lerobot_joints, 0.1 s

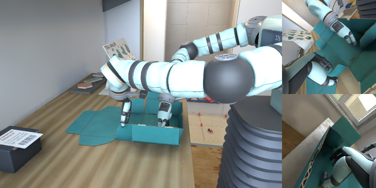R joints 71 29 -81 92 77 -47 21, 439 65 0, 0 1 -100, 30 95 1, 25, tips 13 13 90, 13 65 91, 5 36 63. L joints 75 44 -68 67 127 -77 -39, 572 141 80, 7 14 -99, 1 99 14, 28, tips 13 -19 105, 18 -59 105, 3 -61 105. Torso joints 274. Base. Camera 446 764 416, 11 -93 -35, -99 -12 0
{"right_j1.pos": 71.3, "right_j2.pos": 29.4, "right_j3.pos": -80.9, "right_j4.pos": 91.8, "right_j5.pos": 76.7, "right_j6.pos": -46.5, "right_j7.pos": 21.1, "right_grip.pos": 31, "right_thumb_x.pos": 12.9, "right_thumb_y.pos": 13.3, "right_thumb_z.pos": 90.3, "right_index_x.pos": 13.3, "right_index_y.pos": 65.0, "right_index_z.pos": 91.1, "right_middle_x.pos": 5.1, "right_middle_y.pos": 36.4, "right_middle_z.pos": 62.6, "left_j1.pos": 75.1, "left_j2.pos": 44.3, "left_j3.pos": -67.7, "left_j4.pos": 67.4, "left_j5.pos": 126.9, "left_j6.pos": -76.6, "left_j7.pos": -39.3, "left_grip.pos": 35, "left_thumb_x.pos": 12.8, "left_thumb_y.pos": -18.9, "left_thumb_z.pos": 104.5, "left_index_x.pos": 17.6, "left_index_y.pos": -58.8, "left_index_z.pos": 105.3, "left_middle_x.pos": 3.5, "left_middle_y.pos": -60.8, "left_middle_z.pos": 105.1, "t1.pos": 274.5, "forward.pos": 0.0, "left.pos": 0.0, "turn_left.pos": 0.0}

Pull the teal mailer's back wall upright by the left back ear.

{"right_j1.pos": 70.6, "right_j2.pos": 28.8, "right_j3.pos": -81.4, "right_j4.pos": 90.8, "right_j5.pos": 76.2, "right_j6.pos": -46.3, "right_j7.pos": 20.8, "right_grip.pos": 37, "right_thumb_x.pos": 16.9, "right_thumb_y.pos": 11.3, "right_thumb_z.pos": 92.3, "right_index_x.pos": 12.3, "right_index_y.pos": 70.9, "right_index_z.pos": 94.1, "right_middle_x.pos": 5.1, "right_middle_y.pos": 36.4, "right_middle_z.pos": 61.9, "left_j1.pos": 73.9, "left_j2.pos": 43.4, "left_j3.pos": -67.6, "left_j4.pos": 66.3, "left_j5.pos": 125.9, "left_j6.pos": -75.7, "left_j7.pos": -40.6, "left_grip.pos": 30, "left_thumb_x.pos": 12.8, "left_thumb_y.pos": -21.1, "left_thumb_z.pos": 104.5, "left_index_x.pos": 17.6, "left_index_y.pos": -56.2, "left_index_z.pos": 105.3, "left_middle_x.pos": 3.5, "left_middle_y.pos": -58.0, "left_middle_z.pos": 105.1, "t1.pos": 273.9, "forward.pos": 0.0, "left.pos": 0.1, "turn_left.pos": 0.0}
